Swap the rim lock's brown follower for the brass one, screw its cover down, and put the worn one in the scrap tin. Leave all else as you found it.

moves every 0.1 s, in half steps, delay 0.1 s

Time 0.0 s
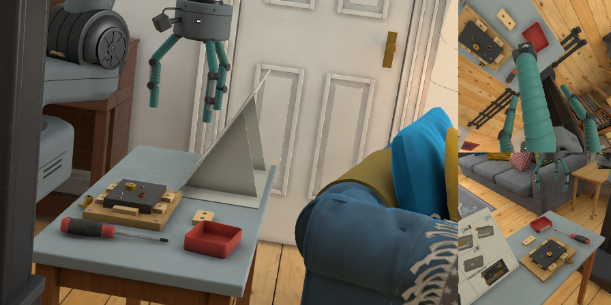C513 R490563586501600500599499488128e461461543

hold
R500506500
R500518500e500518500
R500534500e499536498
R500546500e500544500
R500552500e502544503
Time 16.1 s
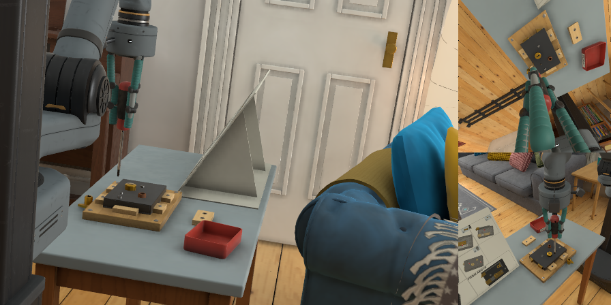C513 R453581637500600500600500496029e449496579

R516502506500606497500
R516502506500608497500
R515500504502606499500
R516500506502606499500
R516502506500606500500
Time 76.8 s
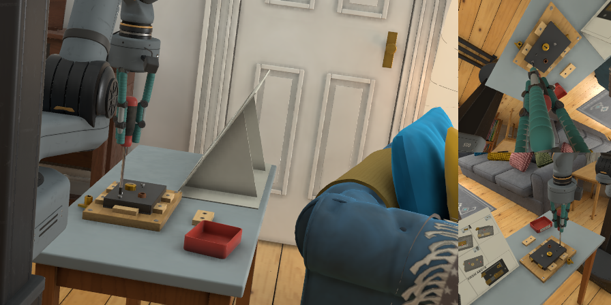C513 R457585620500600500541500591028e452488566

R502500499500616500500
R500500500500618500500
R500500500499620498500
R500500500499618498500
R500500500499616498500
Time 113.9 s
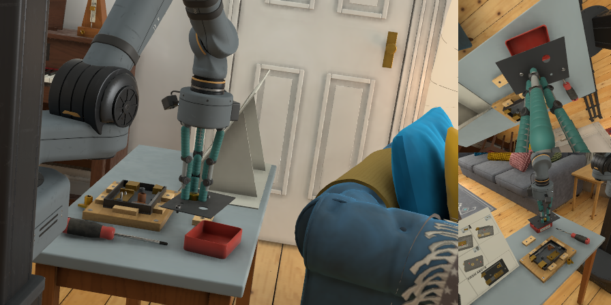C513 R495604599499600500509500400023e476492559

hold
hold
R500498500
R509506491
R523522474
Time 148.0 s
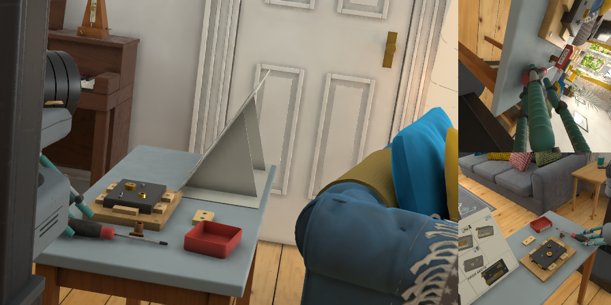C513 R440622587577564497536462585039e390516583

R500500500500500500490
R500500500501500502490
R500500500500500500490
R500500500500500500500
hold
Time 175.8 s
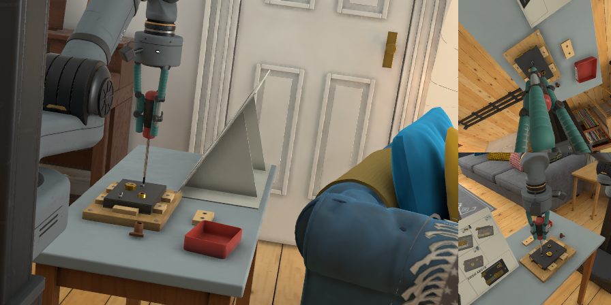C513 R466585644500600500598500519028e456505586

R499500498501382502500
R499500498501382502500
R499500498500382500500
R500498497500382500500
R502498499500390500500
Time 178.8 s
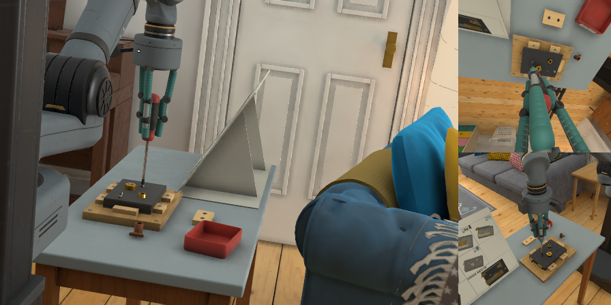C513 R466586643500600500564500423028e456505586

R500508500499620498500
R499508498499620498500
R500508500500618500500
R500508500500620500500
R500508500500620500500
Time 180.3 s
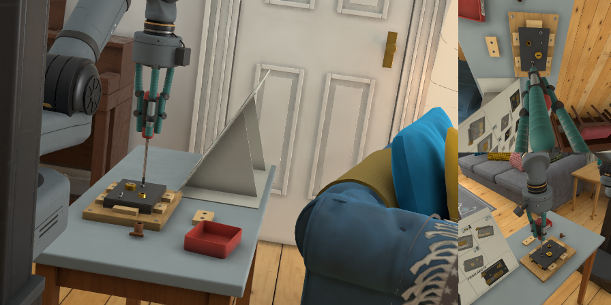C513 R466585643500600500427500432028e453503586

R501500502501382502500
R500500500501382502500
R500500500500384500500
R498500501500382500500
R498500501501382502500
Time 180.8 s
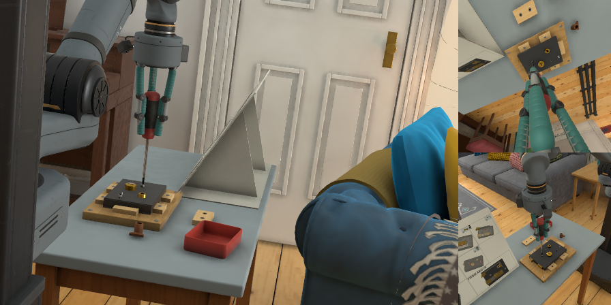C513 R466585643500600500530500405028e455504586

R501500502501384502500
R501500502500382500500
R498500501500382500500
R497500500500382500500
R499498498500382500500
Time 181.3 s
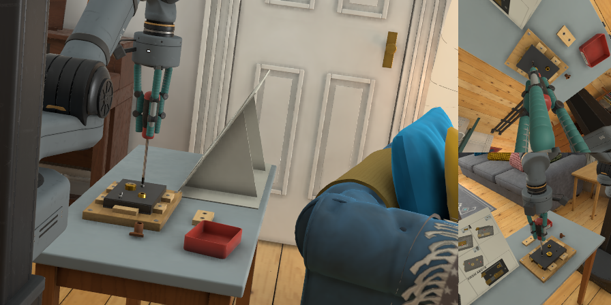C513 R466585644500600500599500485028e456505586

R500498500498382501500
R500500500498382501500
R499502498501382502500
R499500498501384502500
R499498498500382500500
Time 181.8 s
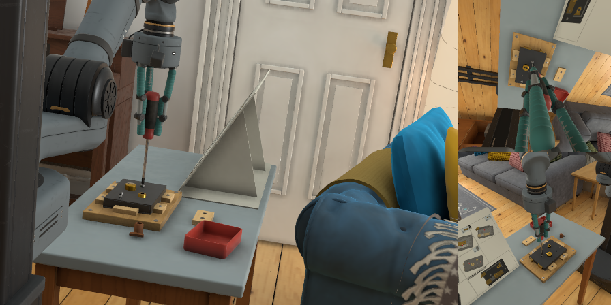C513 R466585643500600500556500583028e457506585

R500500500500382500500
R500500500500390500500
R502500499500434500500
R499500498500476500500
hold
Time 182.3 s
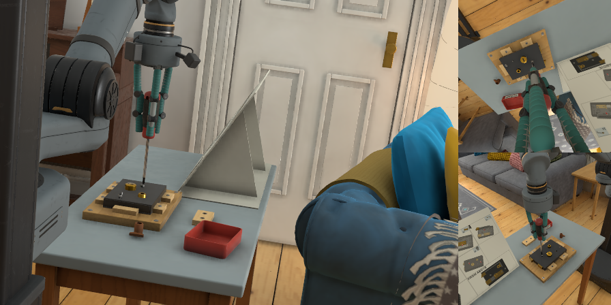C513 R466585643500600500474500596028e457506585

hold
R500504500
R501508502
R501510502
R502510499500508500500
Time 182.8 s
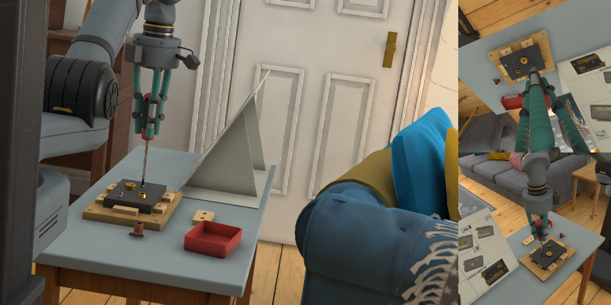C513 R465586643500600500473500596028e457506585

R503510500500548500500e508506497
R501510502499594498500
R501510502499616498500
R501510502499620498500
R504510502500618500500
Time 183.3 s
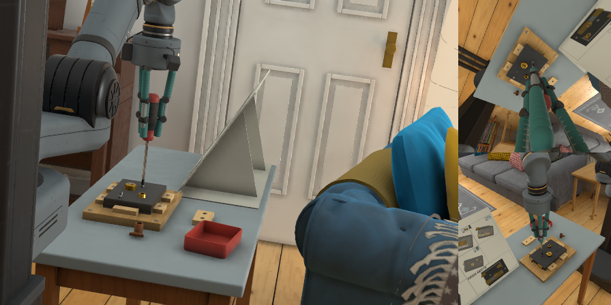C513 R465586643500600500541500591028e457507585

R504508502500620500500
R503508500500620500500
R503510500499620498500
R503508500500620500500
R503508500500618500500
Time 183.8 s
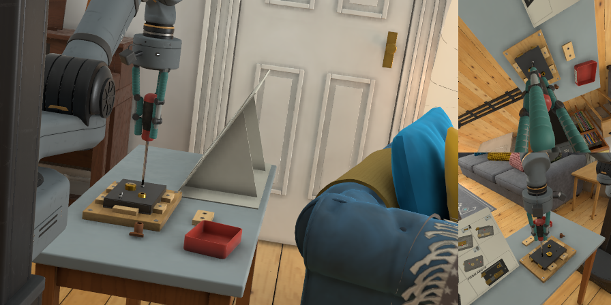C513 R466586644500600500600500502028e456506586

R503508500499620498500
R503508500499620498500e501504502
R503508500499620498500
R504508499500618500500
R502508499500620500500
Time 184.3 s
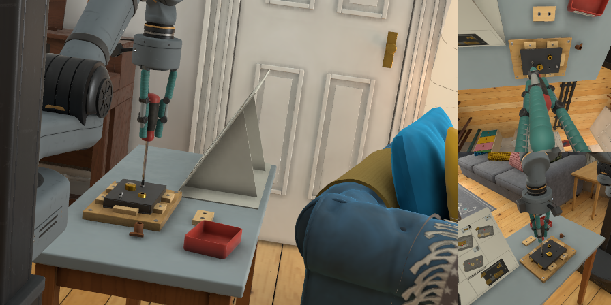C513 R466586643500600500545500411028e456505586

R500508500499620498500
R500508500499618498500
R500508500499620498500
R500508500499620498500
R500508500499620498500
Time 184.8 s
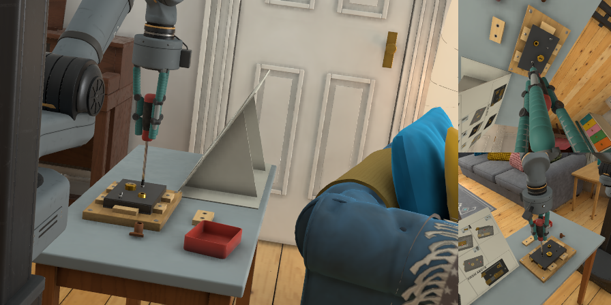C513 R466586643500600500439500420028e454504586

R500508500499620498500
R500508500499610498500
R501500502499570498500
R501492502500518500500
R503490500500454500500
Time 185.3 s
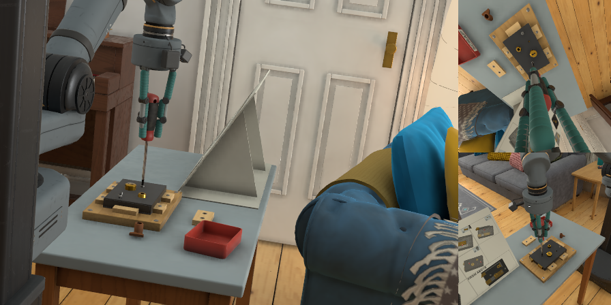C513 R466586643500600500400500494028e452503587

R502492499501406502500
R500498500501388502500
R501500502501384502500
R503500500500382500500
R500500500501382502500
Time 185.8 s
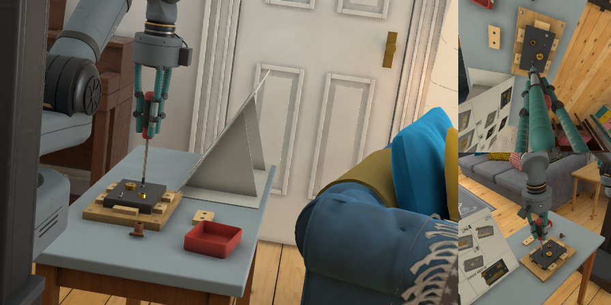C513 R466585643500600500444500417028e454503586

R501500502501382502500
R501500502501382502500
R500500500501382502500
R500500500501384502500
R498500501500382500500
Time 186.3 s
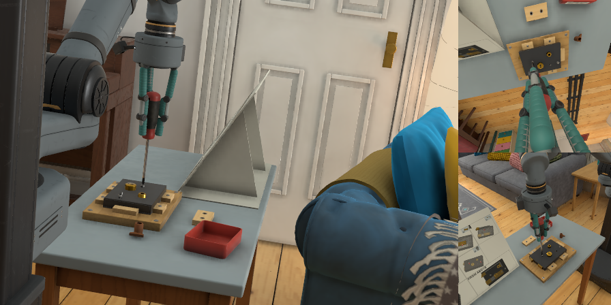C513 R466585643500600500550500413028e455504586

R498500501500380500500e509510499
R500500500500382500500
R502498499501382502500
R498500501500382503500
R497500500500382500500
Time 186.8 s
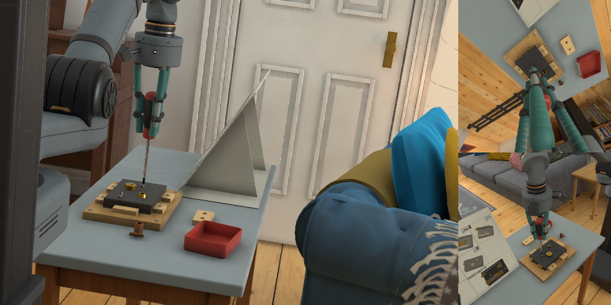C513 R466585644500600500600500508028e457506585

R498500501500382500500
R499498498500382500500
R499500498500382500500
R499500498500382500500
R500500500500382503500
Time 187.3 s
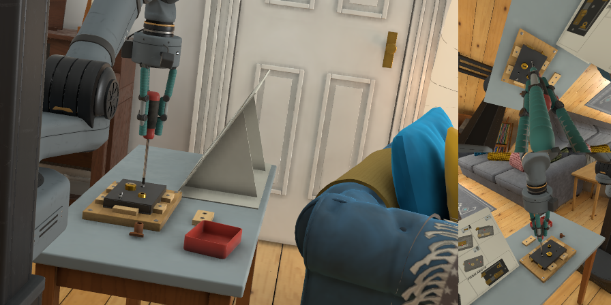C513 R466585643500600500536500593028e457506585

R500500500498390501500
R502500499500432500500
hold
hold
R500500500500500500500
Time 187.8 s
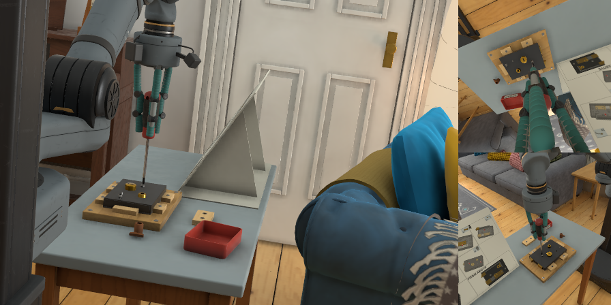C513 R466585643500600500473500596028e457507585

R500502500
R499506498
R499508498
R500510500
R502510499500508500500
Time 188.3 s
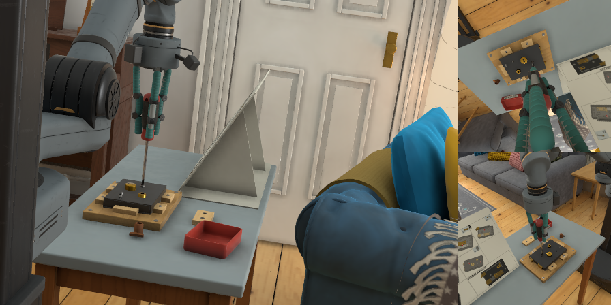C513 R465586643500600500473500596028e457506585

R501510502500548500500
R501510502499592498500
R501508502497614500500e501506504
R501510502499620498500e504508502
R503508500500620500500e502502503
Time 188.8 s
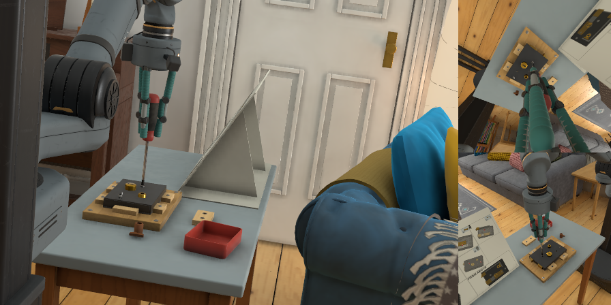C513 R465587643500600500541500591028e457506585

R503508500500620500500
R501508502497620500500
R501508502497618500500
R503508500499620498500
R502508499500620500500
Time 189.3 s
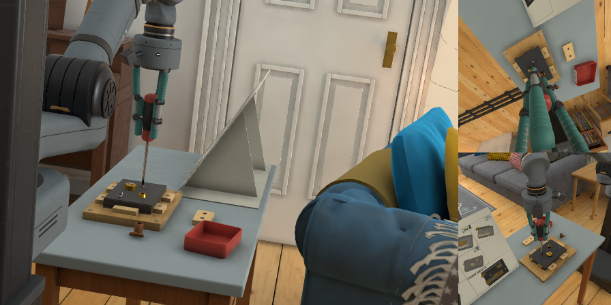C513 R466587644500600500600500503028e457506586

R503508500499618498500
R501508502499618498500
R500508500499620498500
R502508499499620498500e502500499
R502508499500620500500
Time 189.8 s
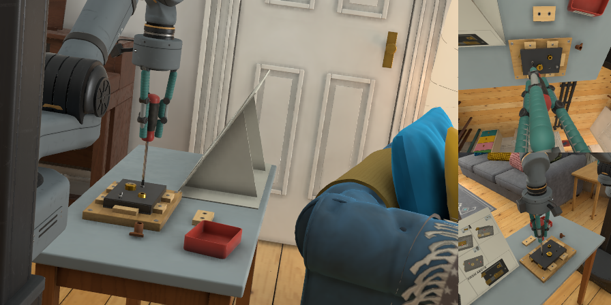C513 R466587643500600500546500411028e456505586

R502508499500620500500
R500508500499620498500
R498508501496618498500
R500508500499618498500
R500508500499620498500
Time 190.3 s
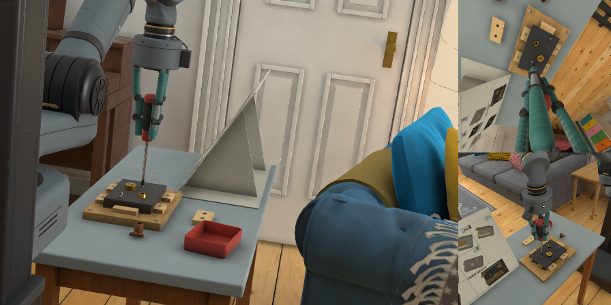C513 R466587643500600500440500420028e455504586

R500508500499620498500
R498508501499612498500
R500500500499570498500
R501492502498516501500
R503490500500456500500
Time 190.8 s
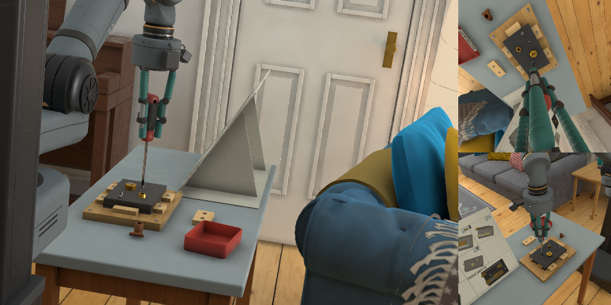C513 R466587643500600500400500494028e453503586

R502492499502406499500
R500498500501386502500
R500500503500384503500
R501500502501382502500
R500500500501384502500
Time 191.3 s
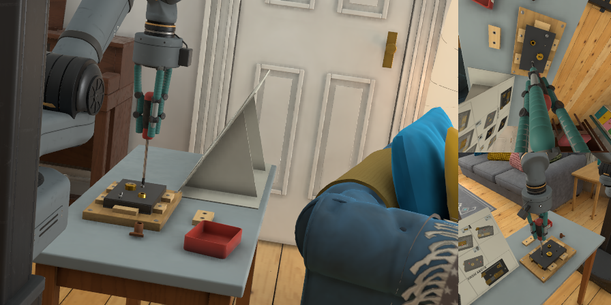C513 R466586643500600500444500417028e454504586

R500500500501382502500
R501500502500382500500
R501500502500382500500
R500498500501384502500e510508497
R500500500501382502500
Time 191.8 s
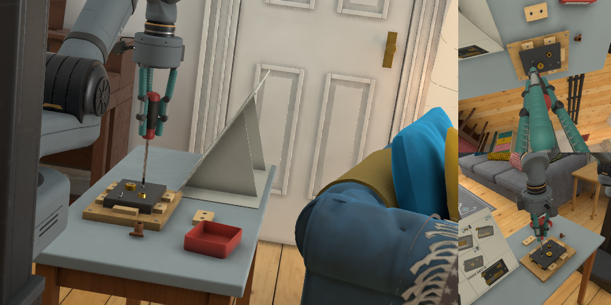C513 R466585644500600500550500414028e455504586

R500500500501382502500
R498500501500384500500
R498500501500382500500
R498500501500382500500
R499500498498382501500
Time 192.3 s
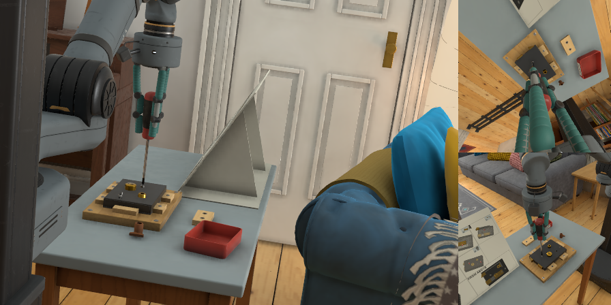C513 R466586644500600500600500508028e457506585

R499500498498382501500
R500500500501382502500
R499500498501382502500
R499498498500382500500
R497498500500382500500
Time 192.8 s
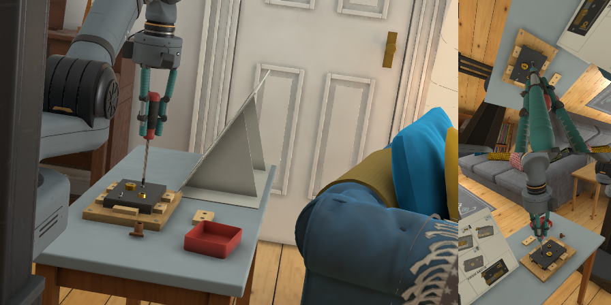C513 R466586643500600500536500593028e457506585

R499500498500390500500
R502500499500432500500
R502500499500476500500
hold
hold
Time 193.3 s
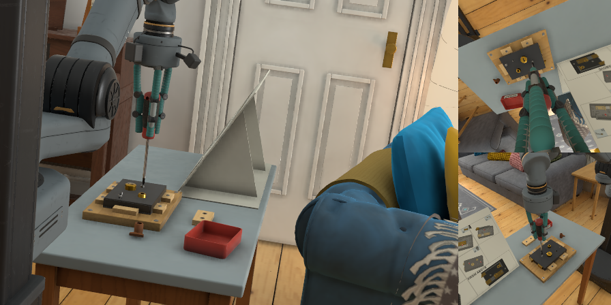C513 R466586643500600500473500596028e457506585

R500504500
R501508502
R500510503
R501510502500508500500
R501510502500548500500e506506498
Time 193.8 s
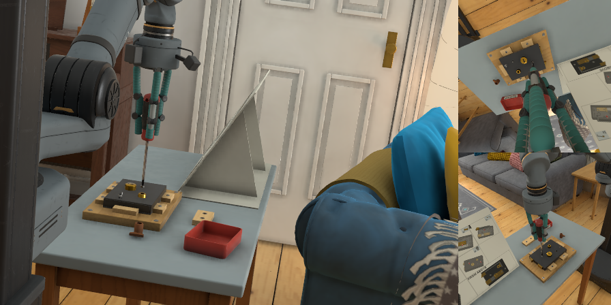C513 R465586643500600500474500596028e457507585

R501510502500594500500
R501508502500616500500
R501508502499620498500
R501508502499620498500
R501508502499620498500
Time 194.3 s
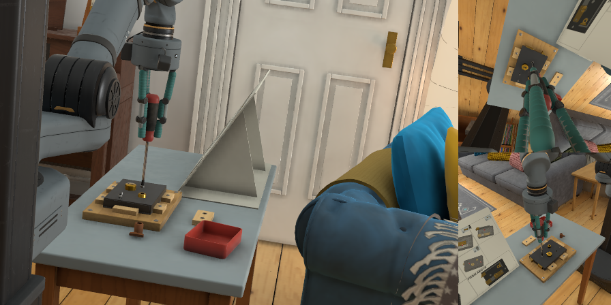C513 R465587644500600500561500580028e458507585

R504508502500618500500
R503508500500620500500
R503508500500620500500
R501508502499618498500e500504500
R501508502499620498500
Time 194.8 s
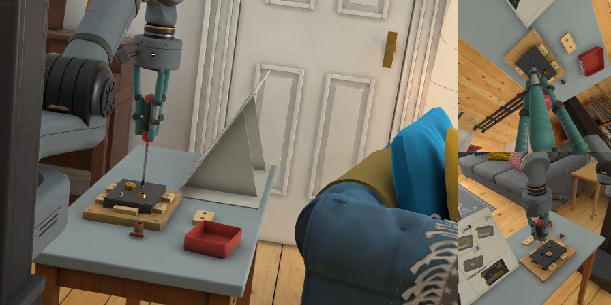C513 R466587643500600500598500480028e457506586

R503508500500620500500
R503508500500620500500
R500508500499618498500
R500508500499618498500
R500508500499620498500
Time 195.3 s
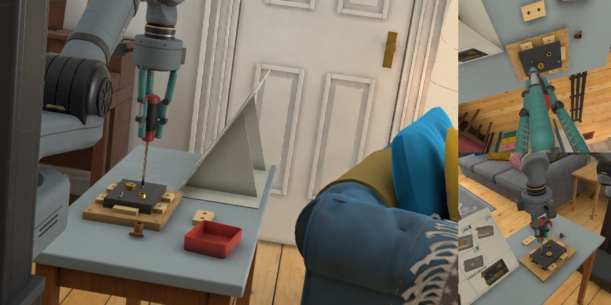C513 R466587643500600500525500403028e456505586

R500508500499620498500
R500508500499612498500
R500508500499572498500
hold
R501508502500506500500
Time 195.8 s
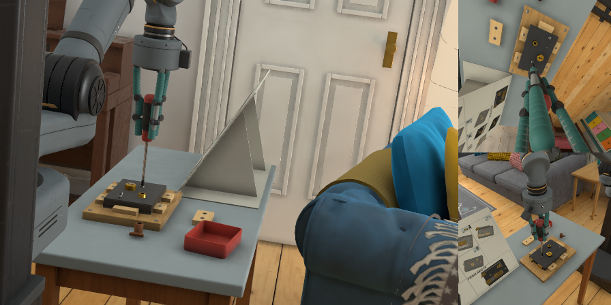C513 R466587643500600500443500418028e455504586

hold
hold
R501508502499552498500e503504500
R500508500499594498500
R501508502500572500500
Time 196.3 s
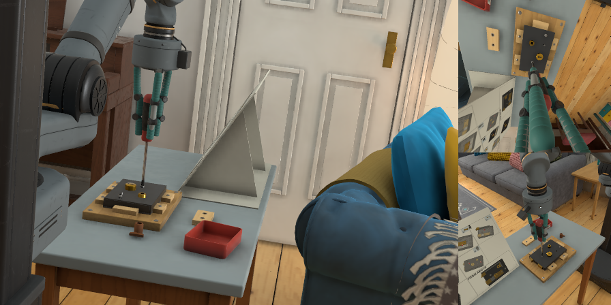C513 R466587643500600500425500434028e455504586

hold
hold
hold
R500486500
R500466500500502500500
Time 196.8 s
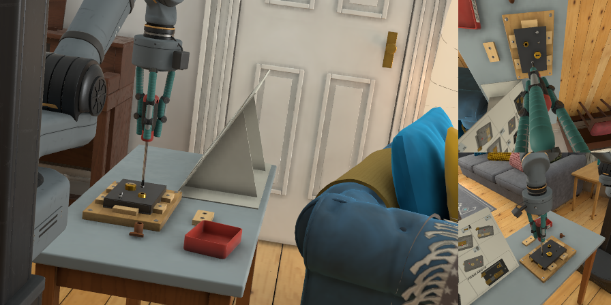C513 R466587643500600500413500450028e455504586

R499456498500488500500
R497450492504470499500
R494484485500442500500
R494502487497420500500
R491504484498406501500
